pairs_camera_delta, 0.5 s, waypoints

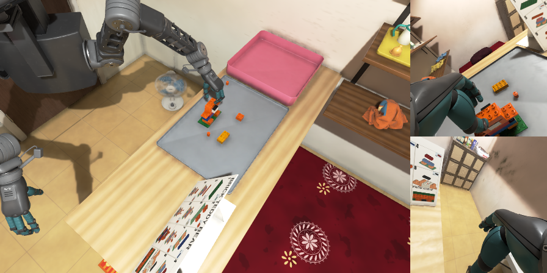R -511 225 742, -5 55 83, 21 82 -53, 96, tips 15 -12 123, 21 106 124, 4 106 125, -13 107 122. L 32 -179 1140, -5 56 83, -83 -48 28, 35, tips 15 -22 124, 23 -72 125, 6 -71 125, -10 -41 66. Base. Camera 1781, 5 -55 -83

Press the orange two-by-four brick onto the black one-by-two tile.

R: position x=+0 y=+0 z=+0 | L: position x=-2 y=+3 z=+5 rotation rx=+0.6 ry=+0.1 rz=+0.1 grip=-14 thumb thumb_x=+0 thumb_y=-7 thumb_z=+0 index index_x=+0 index_y=+8 index_z=+0 middle middle_x=+0 middle_y=+9 middle_z=+0 ring ring_x=+0 ring_y=+0 ring_z=-1
